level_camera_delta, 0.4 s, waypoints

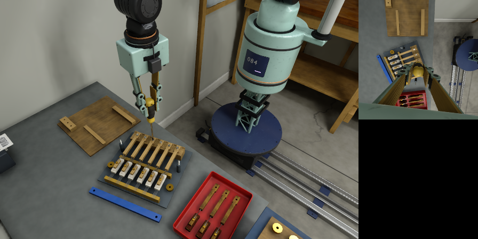R -94 559 604, 0 100 0, 77 0 64, 31. Base. Camera 785, 1 72 70, 100 -1 0

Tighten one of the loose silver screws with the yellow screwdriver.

R500502500500575500491 B500500500
